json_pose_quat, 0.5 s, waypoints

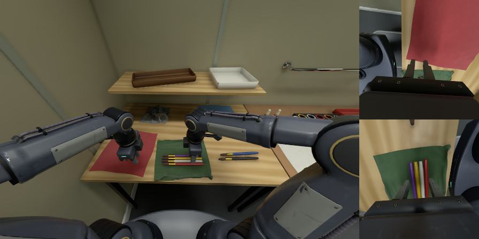R 358 -60 53, 0 0 -100, -100 0 0, 51. L 327 188 80, 0 0 -100, 100 0 0, 21. Base. Head 0 42. Camera 55 0 550, 74 0 -67, 0 -100 0
{"right": {"position": [0.358, -0.060, 0.053], "rotation": [0.001, -0.707, 0.707, 0.001], "gripper": 0.051}, "left": {"position": [0.327, 0.188, 0.080], "rotation": [0.003, 0.707, 0.708, 0.001], "gripper": 0.021}, "base": [0.000, 0.000, 0.000], "head": [-0.001, 0.735]}

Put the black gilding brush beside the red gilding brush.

{"right": {"position": [0.363, -0.262, 0.056], "rotation": [0.001, -0.707, 0.707, 0.002], "gripper": 0.022}, "left": {"position": [0.327, 0.187, 0.080]}, "head": [-0.001, 0.736]}
